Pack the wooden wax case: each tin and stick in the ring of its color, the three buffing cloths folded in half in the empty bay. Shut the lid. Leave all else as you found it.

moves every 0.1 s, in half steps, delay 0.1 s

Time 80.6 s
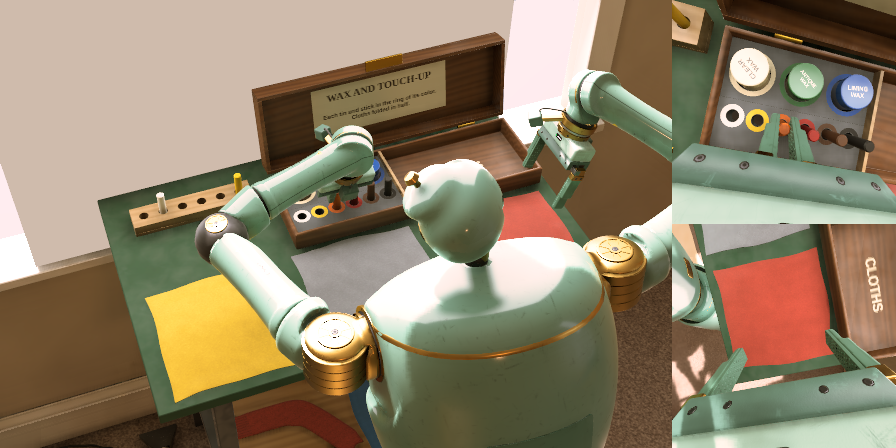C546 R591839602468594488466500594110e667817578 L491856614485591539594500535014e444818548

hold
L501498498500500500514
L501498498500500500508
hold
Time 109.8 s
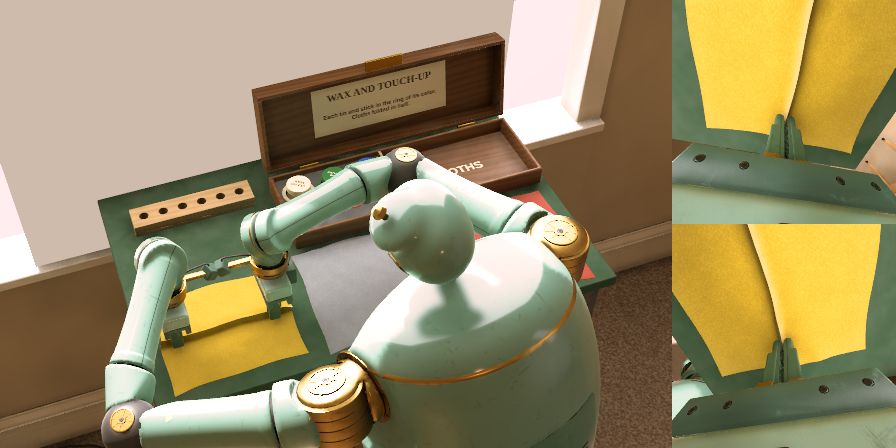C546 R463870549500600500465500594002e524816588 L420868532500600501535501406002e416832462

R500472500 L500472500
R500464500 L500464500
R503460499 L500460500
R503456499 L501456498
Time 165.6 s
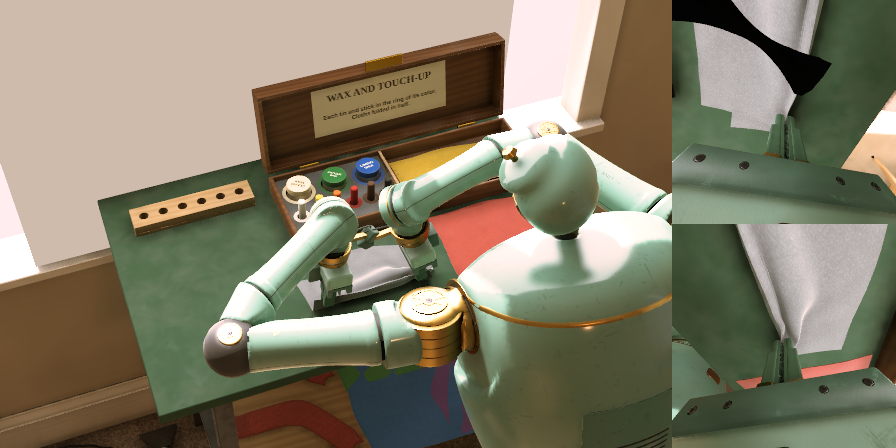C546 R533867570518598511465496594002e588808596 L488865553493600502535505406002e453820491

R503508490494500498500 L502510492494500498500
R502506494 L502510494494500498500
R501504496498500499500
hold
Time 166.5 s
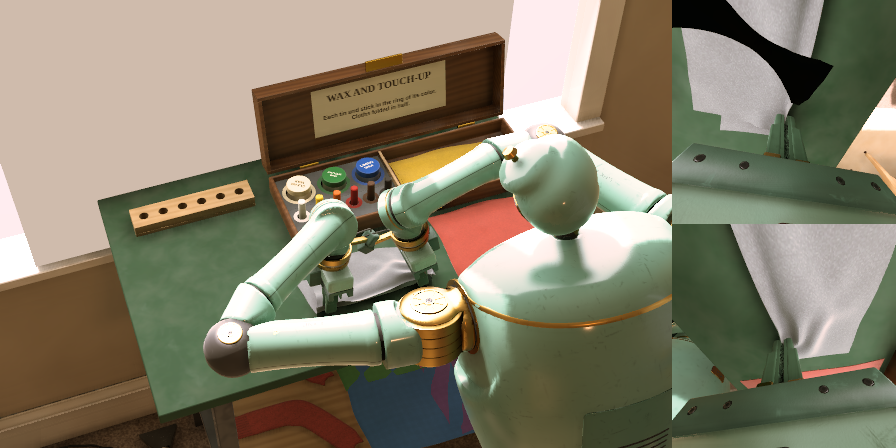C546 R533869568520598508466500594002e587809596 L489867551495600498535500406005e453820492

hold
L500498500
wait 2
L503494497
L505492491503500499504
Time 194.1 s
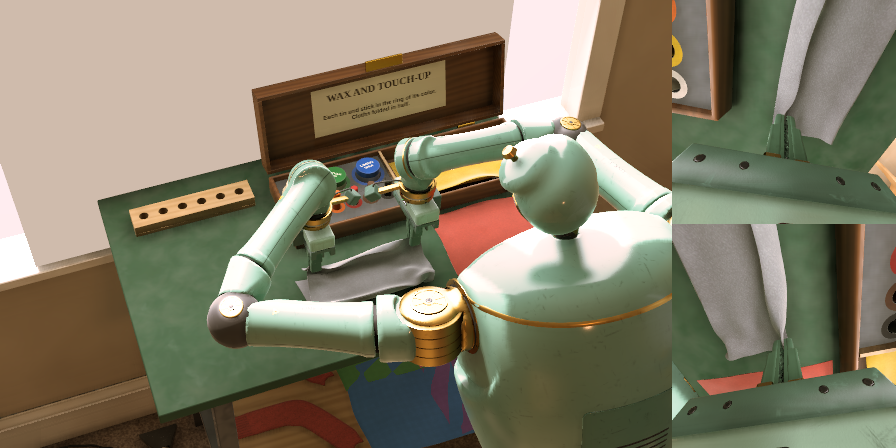C546 R530863589499600501465499594002e600815608 L482861572499600501535501406002e453822507

R504452495511500504500 L502452492511500504500
R504448495511500504500 L503448490511500504500
R504446495511500504500 L502444492511500504500
R502444492513500504500 L504444493511500504500
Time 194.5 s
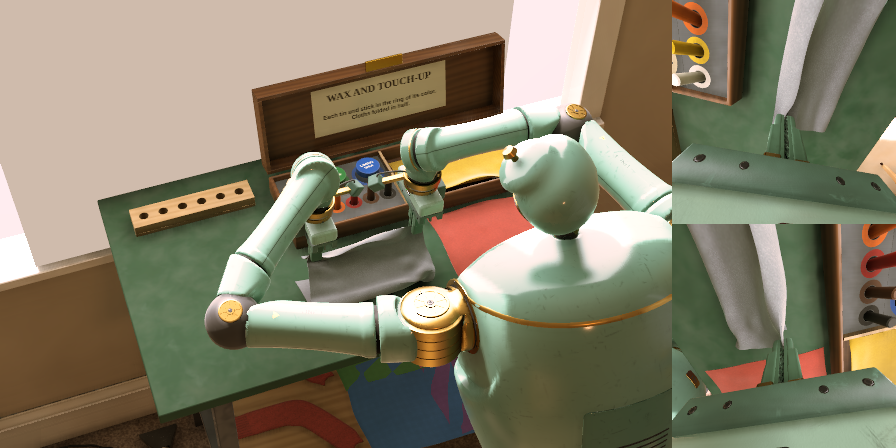C546 R531852588497600509465491593002e600807607 L482851570496599510534511407002e453818504

R504444493513500504500 L504444493511500506500
R503444497511500506500 L504444495511500506500
R504444499513500506500e505464491 L505444497513500504500
R506444502515500505500 L506444502515500505500
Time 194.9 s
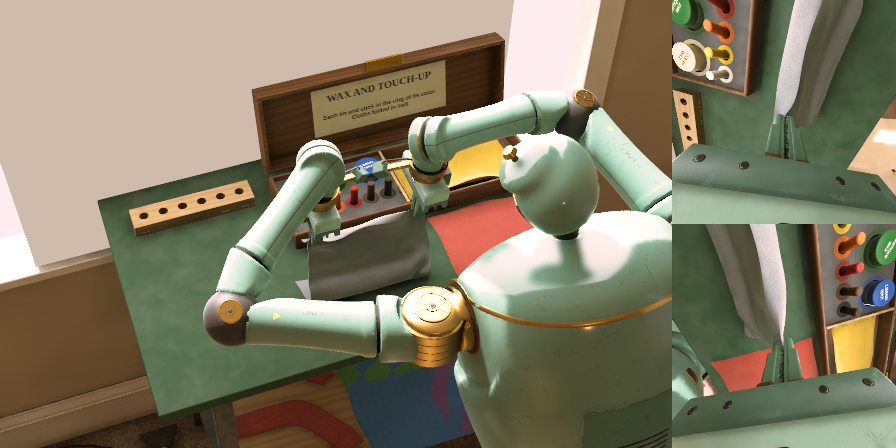C546 R531840587493598518466480592002e601796605 L483838569493598519534520408002e453814502

R506444506517500506500 L506444506515500505500
R508442509517500506500 L508444509516500507500
R508442509516500507500 L507444511516500507500
R508442509518500508500 L507442511517500506500
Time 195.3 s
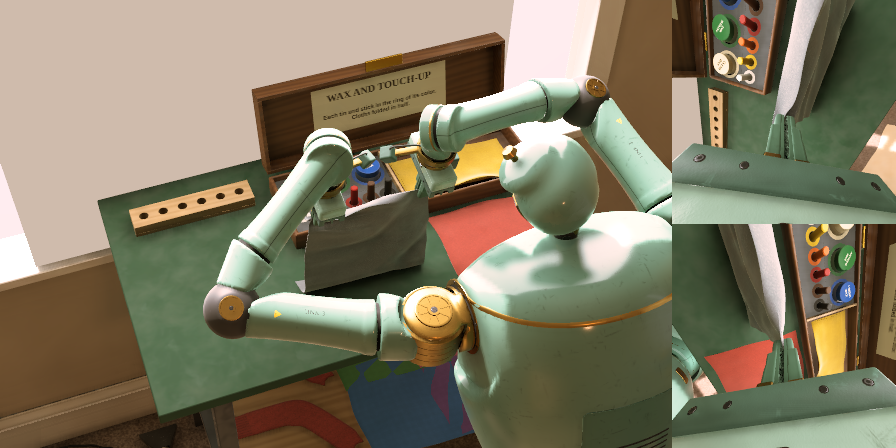C546 R532827589488595530467467589002e603787602 L485826570488594531533533412002e453810503

R508444509519500506500 L507444511517500506500
R508446509517500506500 L508446509516500507500
R508452509515502505500 L508452509515500507500
R506464506511500504500 L506464506511500504500
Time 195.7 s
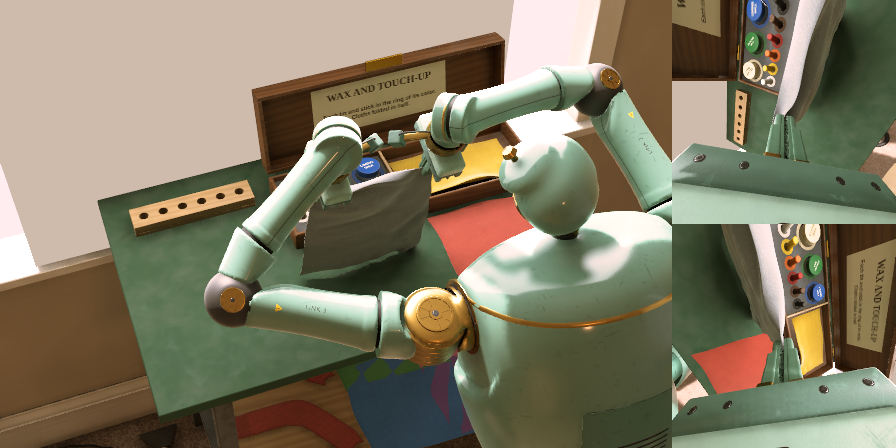C546 R534815591484589543469454583002e607778599 L486814573484589543531546416002e454805505

R503476503508500502500e501494496 L503476503508500502500
R501488503 L501486503
R500496500 L502496501502500501500
hold
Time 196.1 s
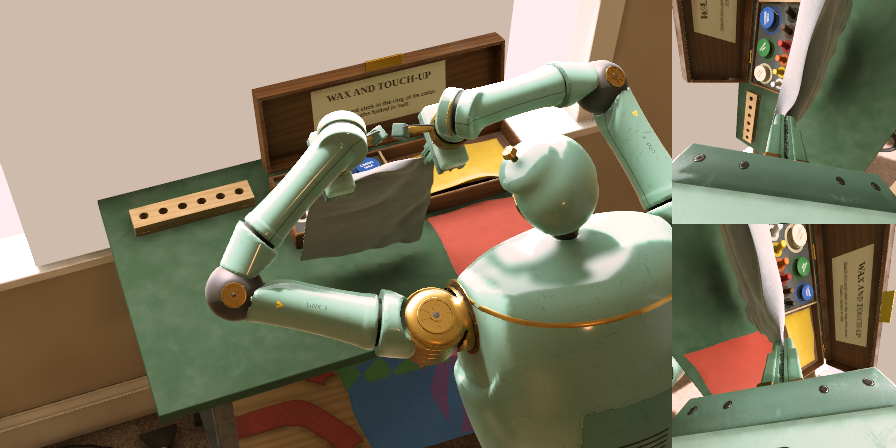C546 R534811592483587547470450581002e608776598 L487809574483587547530550419002e454803506

hold
hold
L500498500
hold
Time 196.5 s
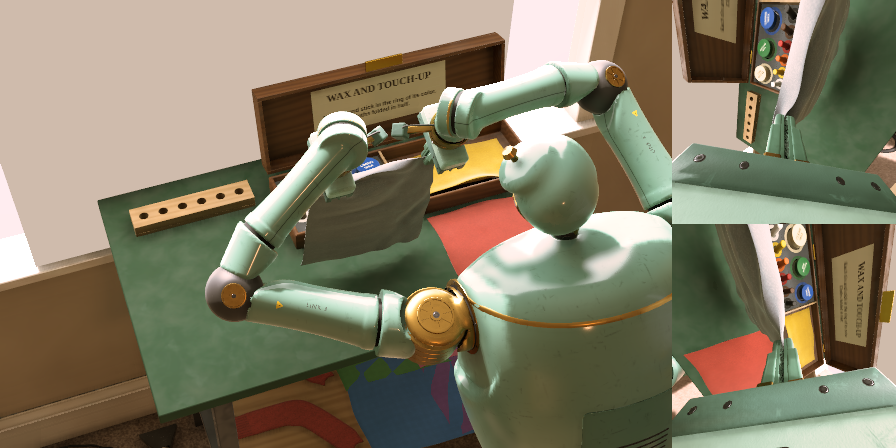C546 R534811592483587547470450581002e608776598 L487809574482586547530550419002e454803506

hold
hold
hold
hold
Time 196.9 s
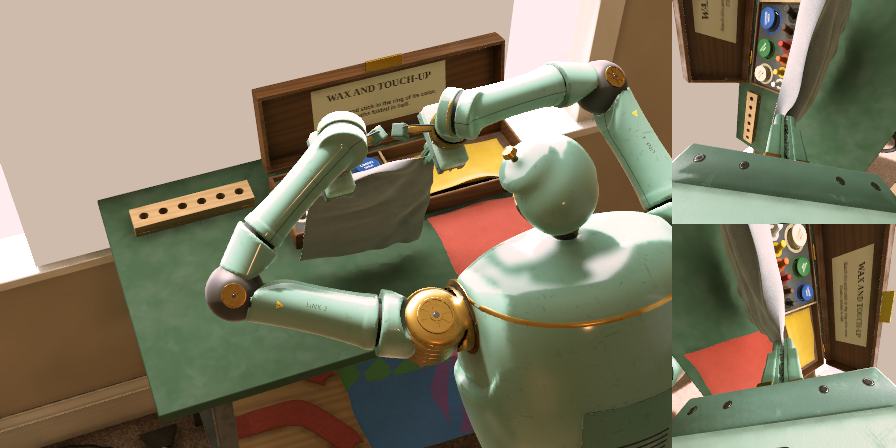C546 R534811592483587547470450581002e608776598 L487809574483587547530550419002e454803506

hold
hold
hold
hold
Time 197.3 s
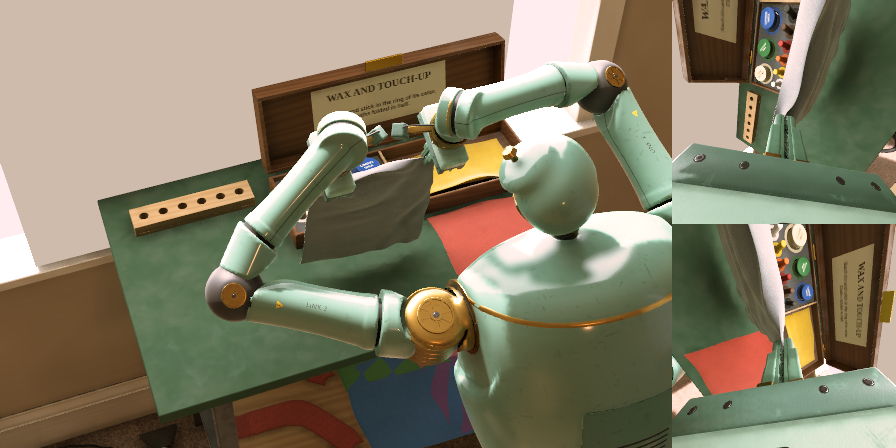C546 R534811592483587547470450581002e608776598 L487809574483587547530550419002e454803506

hold
hold
hold
hold
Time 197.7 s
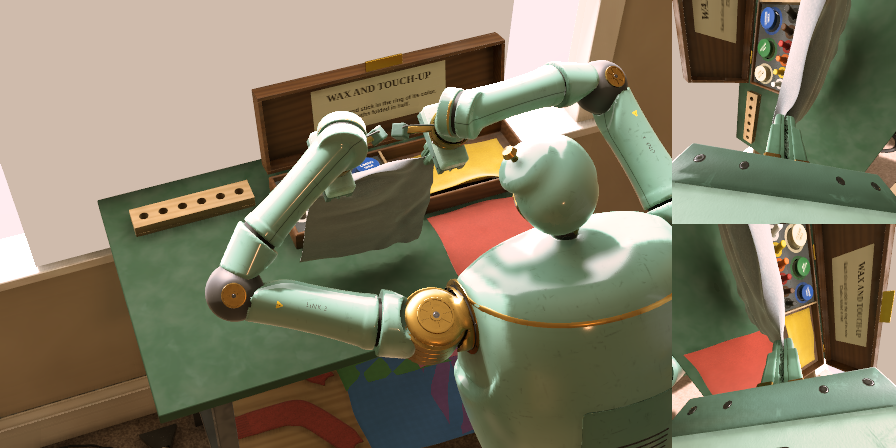C546 R534811592483587547470450581002e608776598 L487809574483587547530550419002e454803506

R509498505502500501500 L510498503
R518496510 L518496510
R527494515 L524496516502500501500
R531492521502500501500 L529494520e508478521
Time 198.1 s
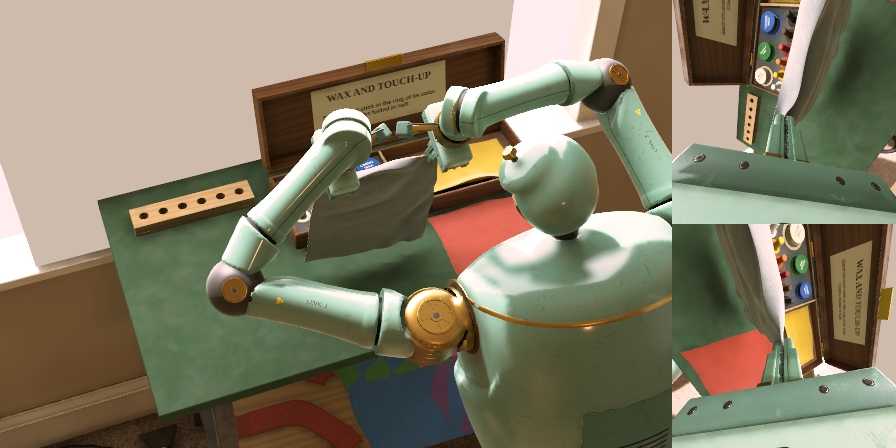C546 R537811593483586547470450581002e610775599 L489809575482586547530550419002e455802508

R536490524 L539494523504500501500
R546488528502500501500 L546492528
R552488534504500501500 L550492533504500501500
R555488537504500501500 L555490537504500501500
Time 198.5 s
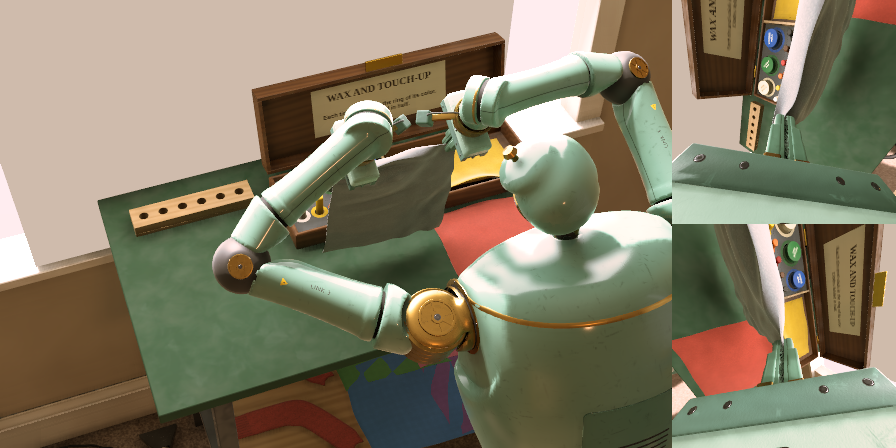C546 R546809599482585549470448580002e618775603 L498808581482585549530552420002e457797515

R557486538504500501500e558508523 L557490538504500501500
R557486538e556510521 L558490536504500501500
R557486538504502501500e556508516 L557492538504500501500
R557486538 L557490538506500502500
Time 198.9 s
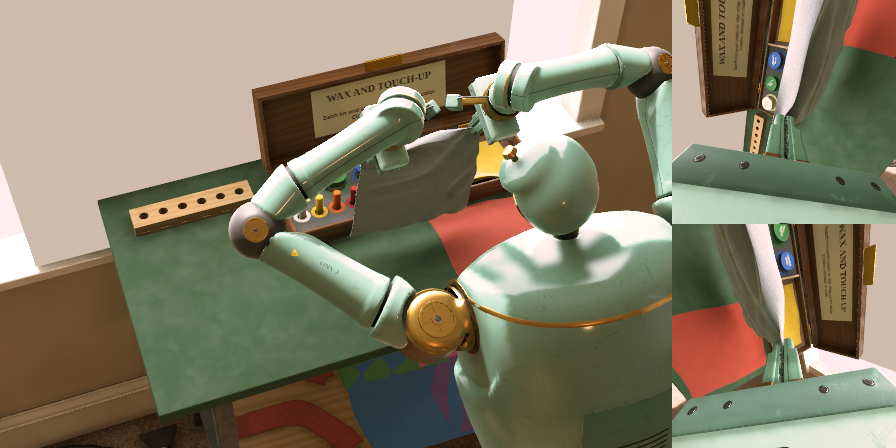C546 R558806608480584551471446579002e632776608 L510806590481584551530554421002e463791528

R558486536504500499500 L558490536
R557486538504500499500 L557492538504502501500
R557486538504500501500 L557492538504502501500
R557486538504500501500 L555490537504500501500
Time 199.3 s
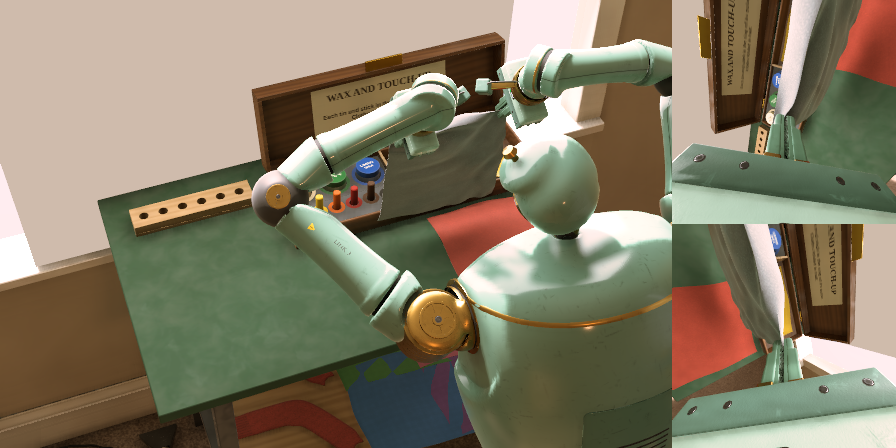C546 R571803616480582553471443577002e645779611 L523804598480583553529556423002e472785540

R550488540 L550490540506500502500
R541490541504502501500e537526508 L543492541e536502543
R529492545 L529496545
R518494548 L516498547
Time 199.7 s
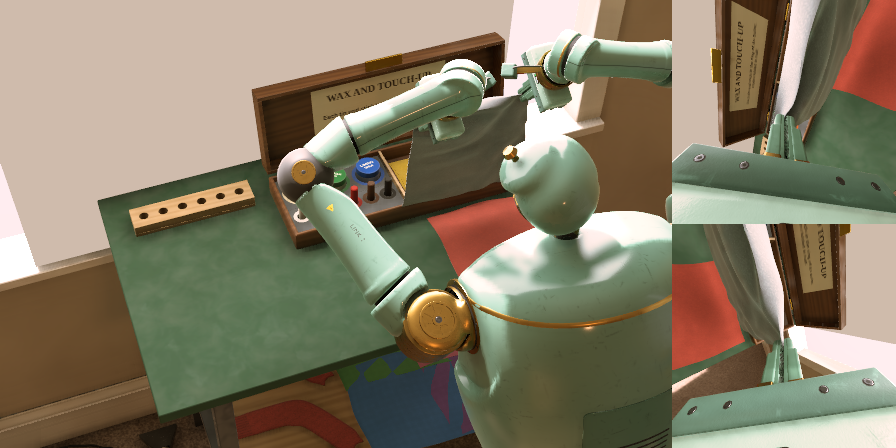C546 R581801625479581555472441576002e657783612 L534802607479581554528558424002e482782549

R507494549500500500500 L505496548
R500496552 L500496552
R497498556500500500500 L497498556
R495500555 L497500554
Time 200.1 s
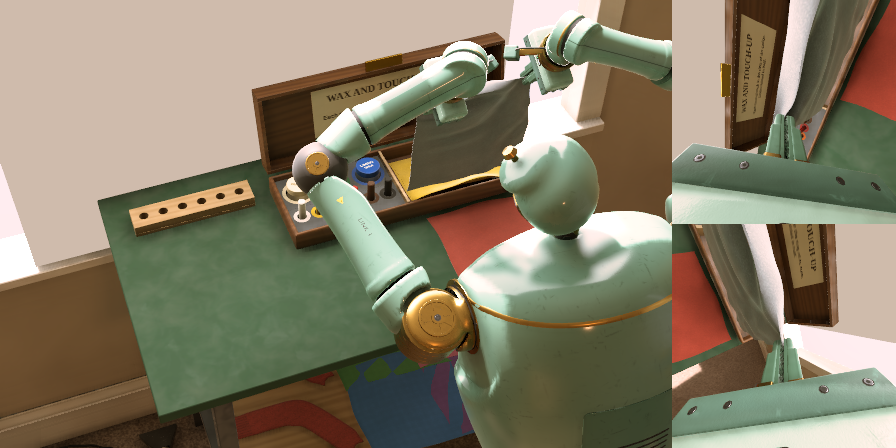C546 R583800637480582554472442577002e658789614 L535802619479582554528558424002e487785556

R495500549500500500500 L497502549500500500500
R494502544e481526513 L493504546e519530525
R493506540500500500500 L491506541501500498500
R492508537 L490508537
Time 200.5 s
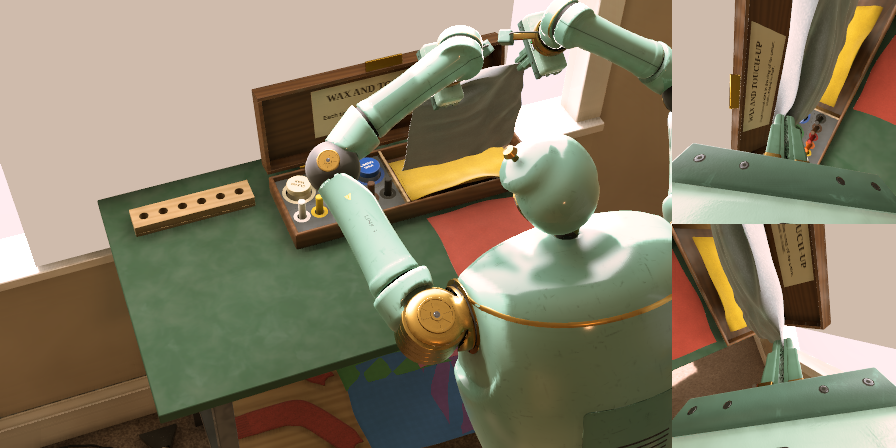C546 R582801648480582553471443577002e654794617 L534803630480582553529557423002e492790563

R489508534498500499500 L489508532498502499500
R488510532 L489510532
R488512532 L488512532500500500500
R488512532498500499500 L488512532500500500500
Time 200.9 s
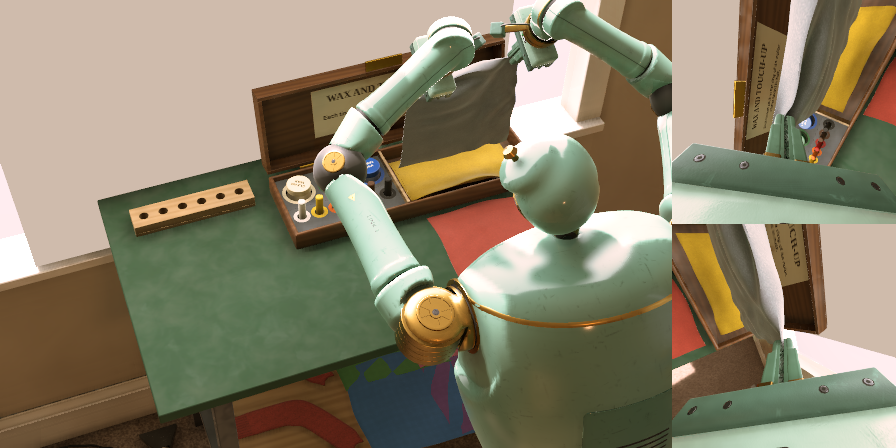C546 R579804656480583552471445578002e650798618 L531806638481583552529555422002e495794566

R488512532 L488510532498500499500
R488512532 L488512532
R491510529500502500500 L488510530500500500500
R490508524 L489510526
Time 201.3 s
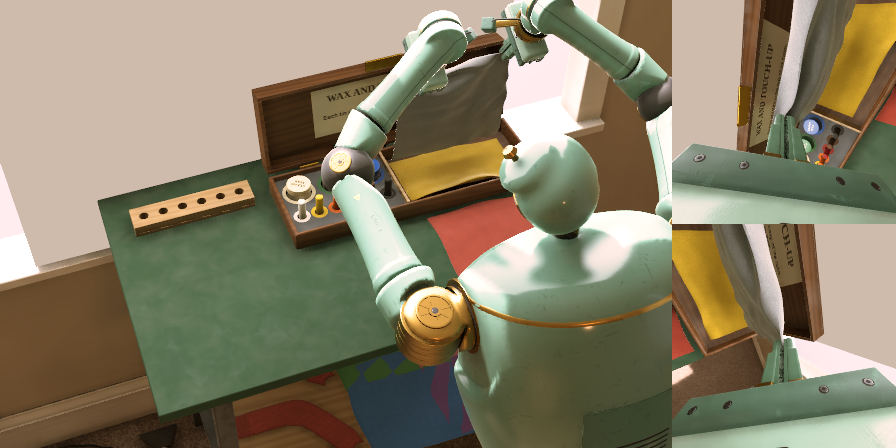C546 R577807664481584550471446579002e645801619 L528809646481584550529554421002e499798569

R492506518500500500500 L494508519500500500500
R496504513 L496504511
R498502506500500500500 L498500506500500500500
hold
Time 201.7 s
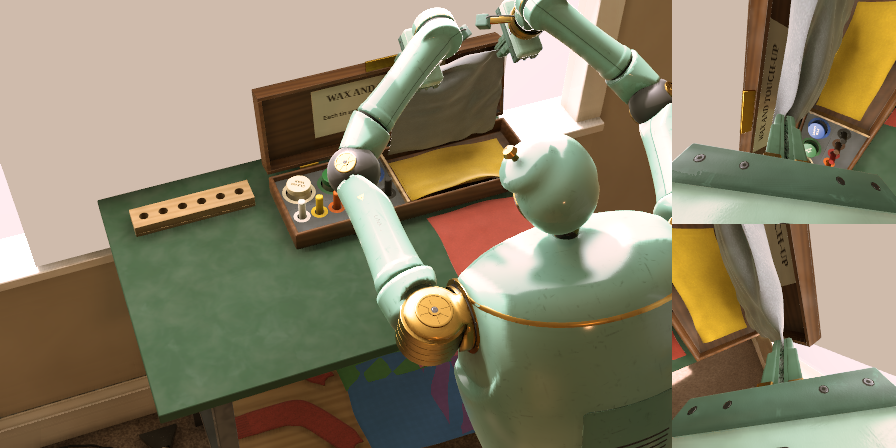C546 R575809668482585550471447579002e642803620 L527811650481585550529553420002e501800571

R501498498
hold
hold
hold
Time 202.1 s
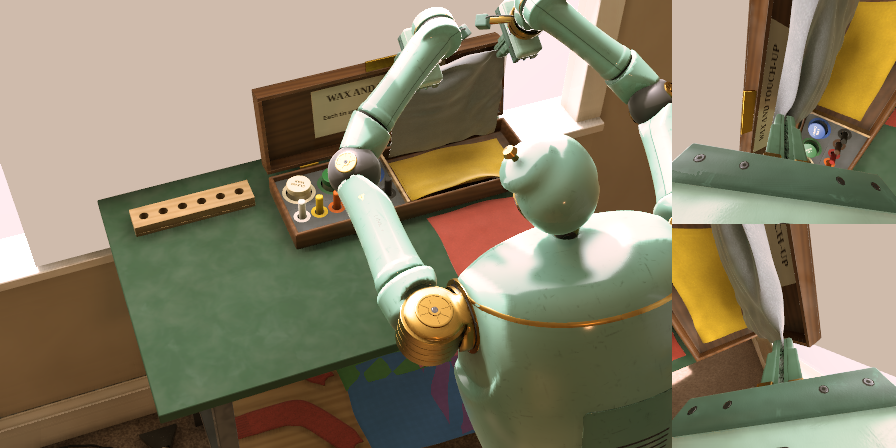C546 R575809668482585550471447579002e641803620 L527811650481585550529553420002e501800571

R501496498
hold
hold
hold
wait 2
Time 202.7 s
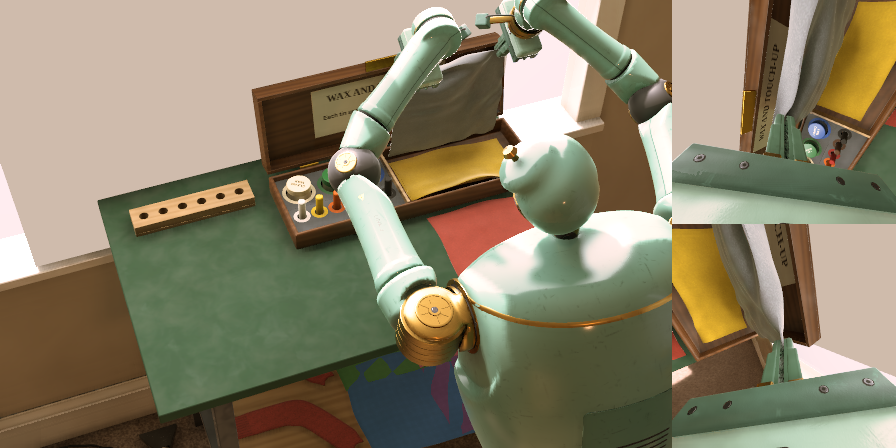C546 R575809668482585550471447579002e641803620 L527811650481585550529553420002e501800571

hold
hold
R501502498 L501506498
R501508498498500499500 L503514499498500499500
R503514497496500499500 L503518499496500499500
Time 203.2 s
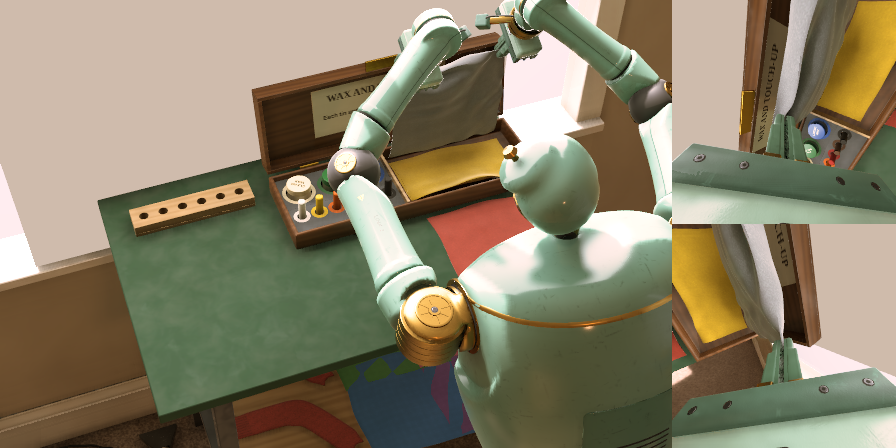C546 R575809667482585550471447580002e641803620 L527812650481585550529553420002e501800571

R504514495 L504518495
R505516491498500499500 L504518489498500499500
R504518487496500499500e508514502 L505520485496500499500
R506520483496500499500e510514503 L506522483
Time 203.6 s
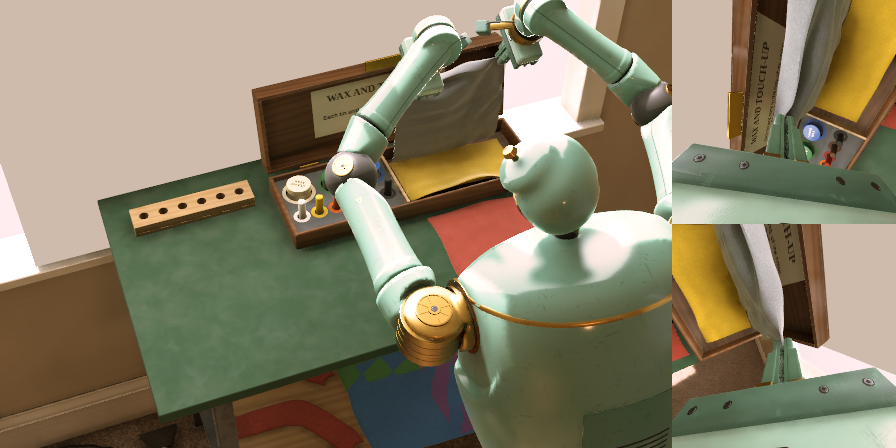C546 R576813666482586548470449581002e643805620 L528816648482586548529551419002e500802571

R509520480496500499500e514510502 L506522481496500499500
R510520476494500498500 L507520477495500496500
R509522473494500498500 L508520475494500498500
R509524473495500496500 L508524475494500498500
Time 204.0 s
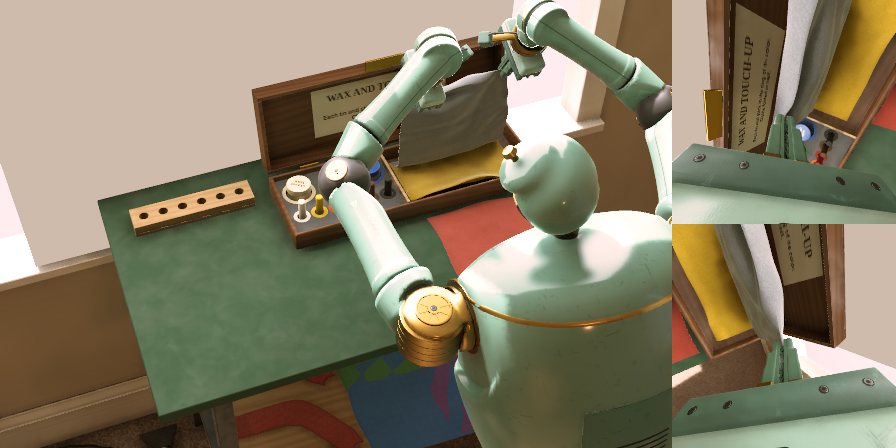C546 R577818662483588545470452582002e646807621 L529821644483588545530548418002e497805570

R511528474493500496500 L511528474492500498500
R511530472490500497500 L512528470490500497500
R512530470490500497500 L512530470490500497500
R512530468490500497500 L512530470492500498500
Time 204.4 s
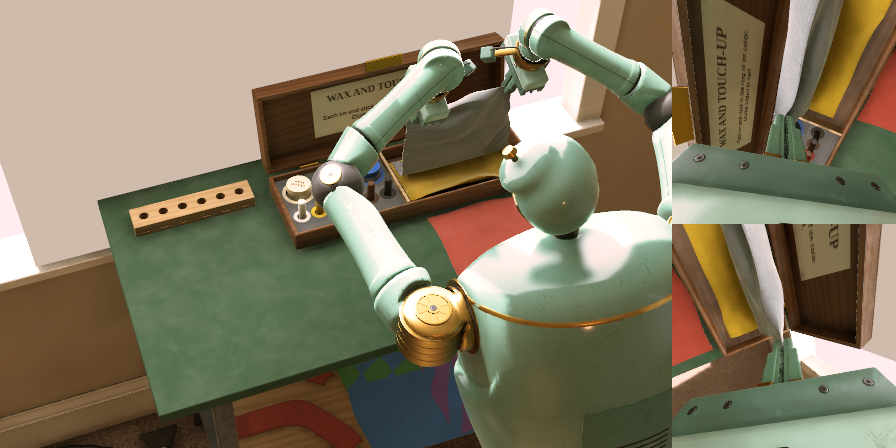C546 R580824656485590540469457585002e650809621 L531827639485590540531543415002e494806569

R512530468492500498500 L510530470492498498500
R510530470492498498500 L509528471491500495500e490516497
R512530470490500497500 L509528471491500495500
R512530470490500497500 L510530470492500498500
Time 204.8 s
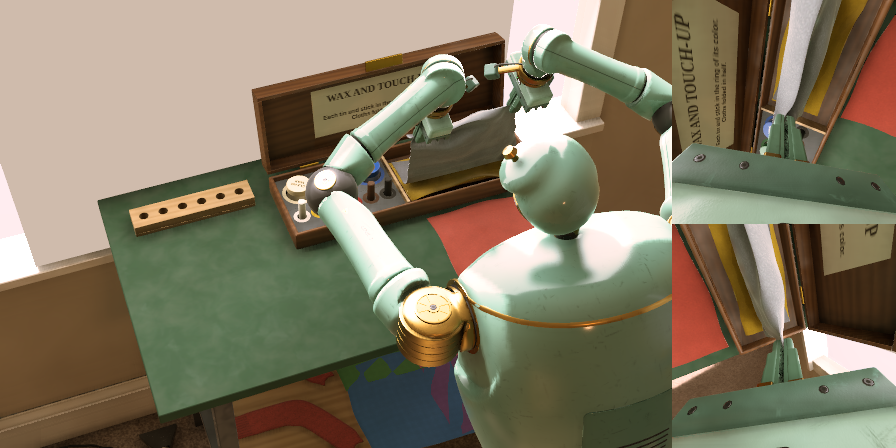C546 R582831649487593535468463587002e654810620 L534834632487593535532537413002e491809568

R511528472493500496500 L512528470492500498500
R511528472493500496500 L511528472492500498500
R509526473492500498500 L508526475492500498500
R507522477492500498500 L507522477492500498500
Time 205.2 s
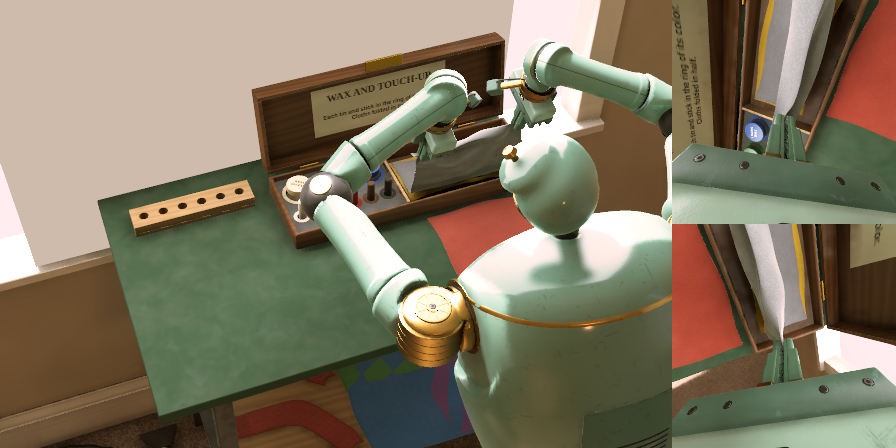C546 R584838643489595530467468589002e657812620 L536841626489595530533532411002e489811566

R508518482494500498500 L508518482494500498500
R507512485 L504512487496500499500
R504508489498500499500 L503508490
L502502494498500499500
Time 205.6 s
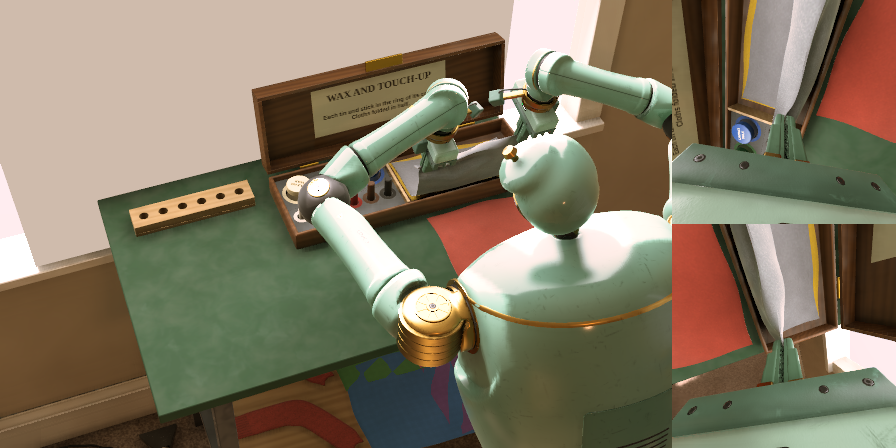C546 R586842640490596527467472590002e659813620 L537845623490596526533528410002e488812566

R501500498
hold
hold
hold
R498500506498500499500e493510502 L498500506
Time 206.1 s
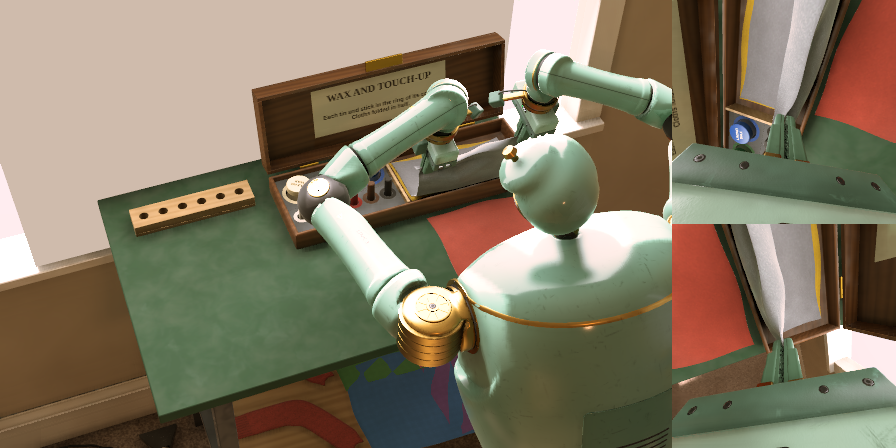C546 R586842639490596526467472590002e659814620 L537845623490596526533528410002e488812566

R496502513 L496502513
R491506520 L494504519498500499500
R490506524498500499500 L493504523
R491508529 L489506526498500499500
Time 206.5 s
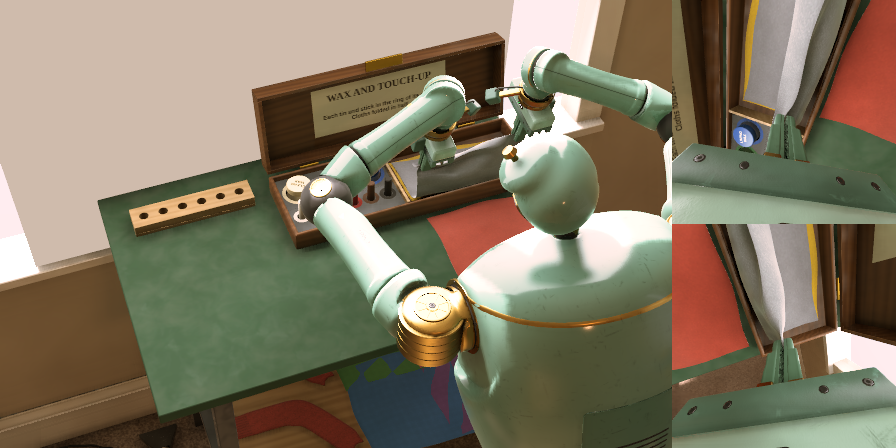C546 R584843643491596525467474591002e657816620 L536846626491596525534527410002e489813567

R488510530498500499500 L488508530496500499500
R489512528498500499500 L491508529
R489514526 L490510524
R490516524500500500500 L493512523500500500500
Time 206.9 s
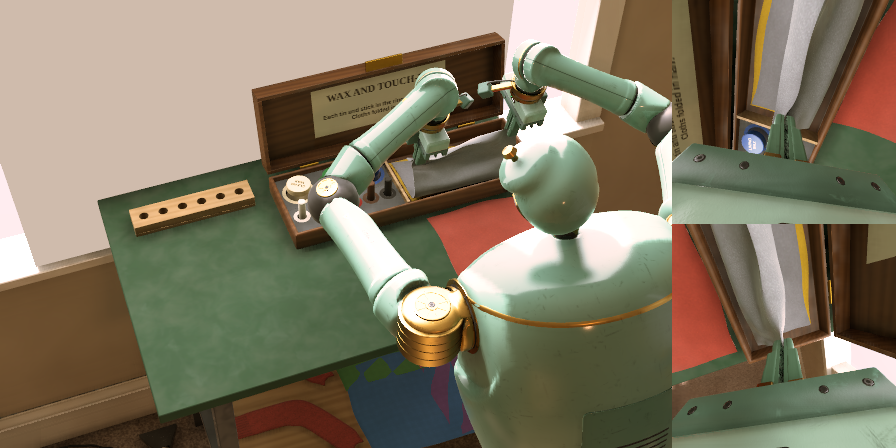C546 R582846650491597522466476591002e653818621 L534848633491597523534524409002e492816569

R490518524 L493514523
R493520523500500500500 L491514520500500500500e513522506
R493520521 L492514518
R492518518500500500500 L494516517500500500500
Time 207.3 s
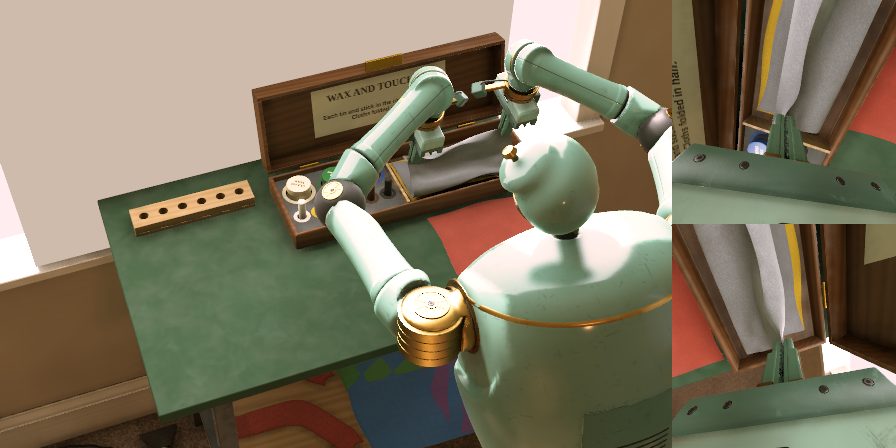C546 R580851655492597522466477591002e649822621 L532851638491597522534523409002e495819570

R493518516498500499500 L496516513498500499500
R495516515 L496514511
R496514511 L495510509
R497514510500500500500 L495510509
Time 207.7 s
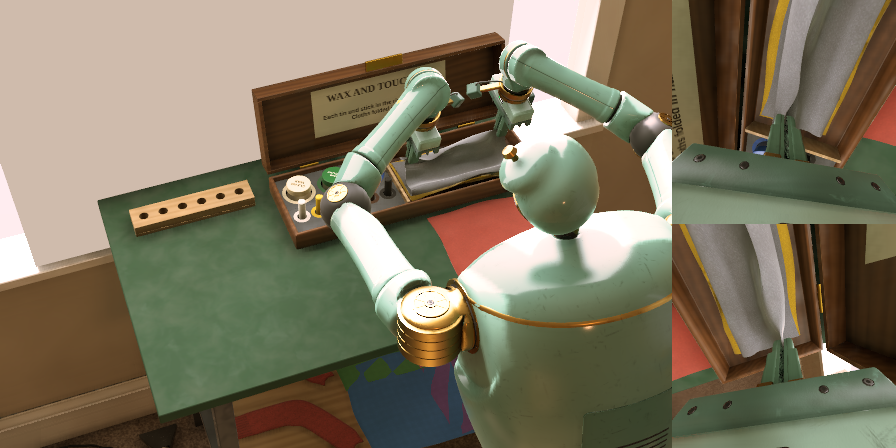C546 R579855659492598520466478592002e646824621 L531855641492598520534522409002e498822571

R495514509 L498512508
R494516511 L498514508498500499500
R498516508498500499500 L498512506
R498514506 L499510504
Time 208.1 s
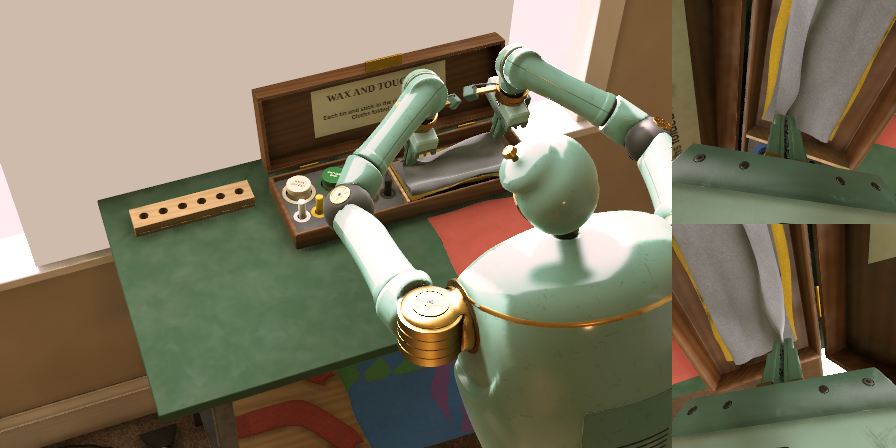C546 R578859661492598520466479592002e644827621 L530858643492598520534521408002e499824572

R497512503 L499510502
R499510502 L499508502
R502510501 L499508502
R500510500 L500508500
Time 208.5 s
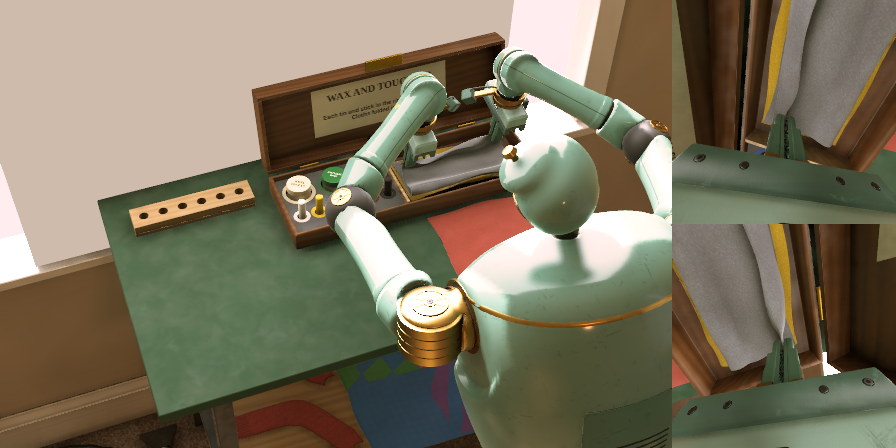C546 R577862662493598519466479592002e643829621 L530860644492598520534521408002e500825572

R500508500 L501508498
R500504500
hold
hold
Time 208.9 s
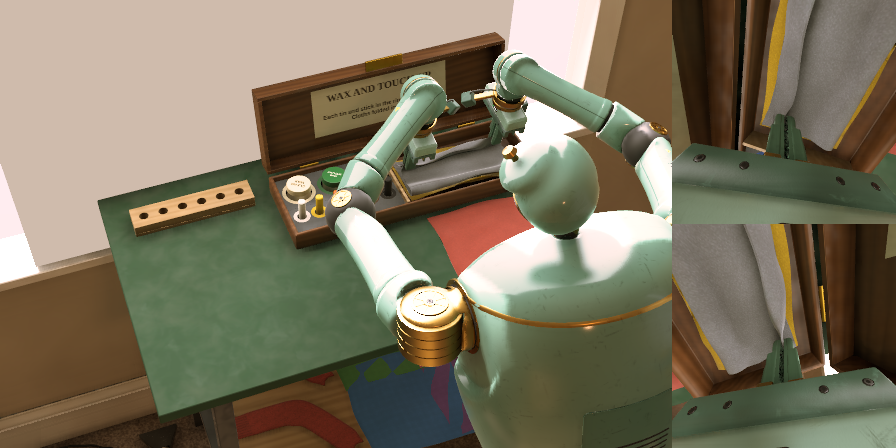C546 R577864663493598519466479592002e643830620 L530862644492598520534521408002e500826572

hold
R501498498
R500498500500500500514 L500498500501500498510
R499498502500500500509 L499498502
R499496504500500500506 L497496503500500500515
R499492504 L499494504
